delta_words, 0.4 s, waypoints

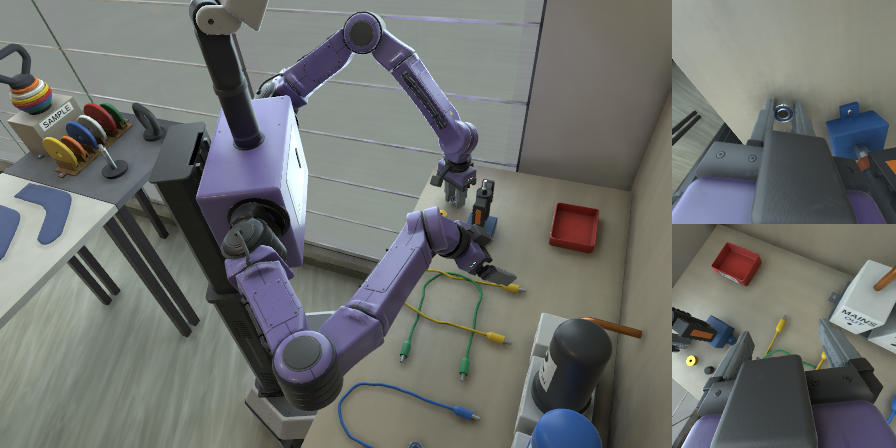R 214 814 629, 68 71 16, 23 0 -97, 94. L 192 958 960, 0 100 0, 57 0 -82, 28. Base. Camera 1838, -10 72 69, 99 14 0

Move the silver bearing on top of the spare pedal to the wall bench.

R near 1 L down 2 tipaway 0 open 18 B501500500
